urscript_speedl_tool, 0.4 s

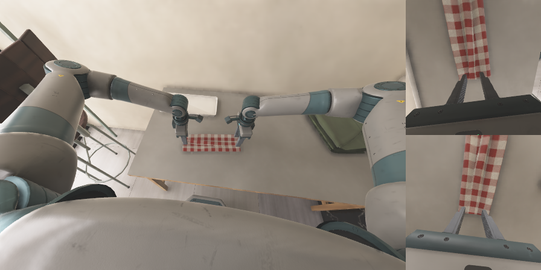R 191 653 371, 0 100 0, 0 0 100, 50. L -97 652 379, 0 100 0, 0 0 -100, 39. Base. Head 8 58. Camera 697, 0 85 53, 100 0 0

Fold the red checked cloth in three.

speedl(in_tool([0.000, -0.006, 0.021, 0.00, 0.00, 0.00]), a=5) # right
rq_move(164) # right
speedl(in_tool([0.000, -0.002, 0.021, -0.02, 0.00, 0.00]), a=5) # left
rq_move(183) # left
set_base([0.000, 0.000, 0.000])
set_head([0.00, 0.00])
